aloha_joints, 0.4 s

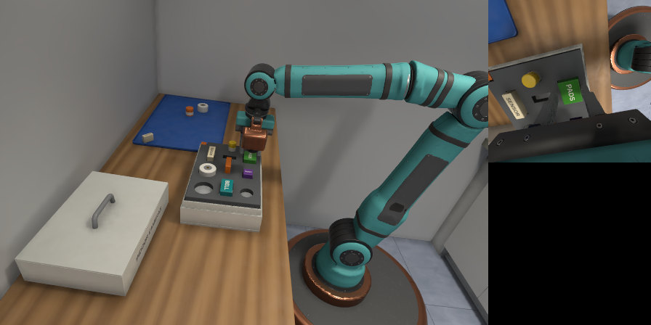R joints -5 -19 119 0 80 -98, 463 38 942, 0 0 -100, -97 -23 0, 45. Base. Camera 322 850 1442, 16 -82 -55, -96 -26 12
[-0.095, -0.323, 2.071, -0.002, 1.390, -1.704, 0.41, 0.000, 0.000, 0.000]

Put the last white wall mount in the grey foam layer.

[0.061, -0.242, 1.948, 0.000, 1.434, -1.876, 0.55, 0.000, 0.000, 0.000]
